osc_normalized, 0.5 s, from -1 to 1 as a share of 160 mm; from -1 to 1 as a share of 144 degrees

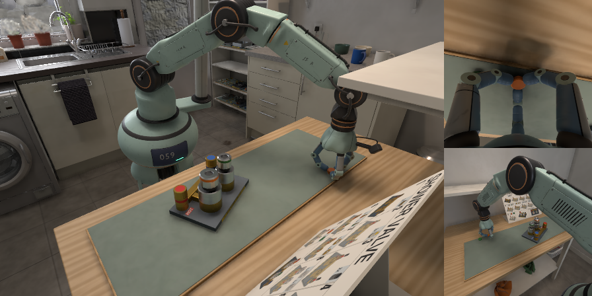R 508 357 14, 0 1 -100, -12 -99 -1, 19, tips 0 -17 132, 16 9 132, -16 8 132. Base. Camera 901 -203 469, -77 39 -51, 46 89 -2

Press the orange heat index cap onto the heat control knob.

[-0.039, -0.359, 0.252, 0.001, -0.003, 0.000, 0.94, 0.000, 0.000, 0.000, 0.000, 0.000, 0.000, 0.000, 0.000, 0.000, 0.000, 0.000, 0.000]
